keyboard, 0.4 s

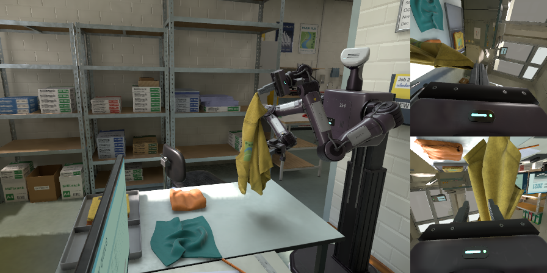R 293 401 1264, -82 22 -53, 54 0 -84, 45. L 247 79 1162, -91 38 -16, -37 -93 -7, 0. Base. Camera 662, 0 24 97, 100 -2 0

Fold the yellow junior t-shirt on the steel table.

R> x1
